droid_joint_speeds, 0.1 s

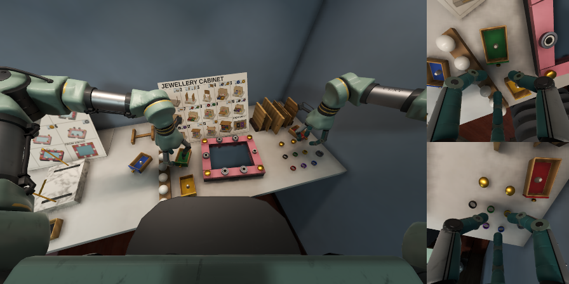R joints 105 56 -120 88 -108 87 -88, 519 -413 904, 1 -3 -100, 2 -100 3, 40, tips 0 -28 147, 24 14 147, -24 14 147. L joints 101 36 -111 119 -114 87 -20, 425 149 904, 0 -1 -100, 26 -97 1, 44, tips 0 30 146, 26 -15 147, -26 -15 147. Torso joints 348. Base. Head 0 50. Camera 103 -1 1378, 64 0 -77, 0 -100 0

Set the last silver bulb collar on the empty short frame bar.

[-0.04, 0.28, -0.02, -0.36, 0.01, -0.09, -0.43, 0.71, 0.000, 0.000, 0.000, 0.000, 0.000, 0.000, 0.000, 0.000, 0.000, 0.00, 0.00, 0.00, 0.00, 0.00, 0.00, 0.00, 0.69, 0.000, 0.000, 0.000, 0.000, 0.000, 0.000, 0.000, 0.000, 0.000, 0.000, 0.000, 0.000, 0.00, 0.00, 0.00]
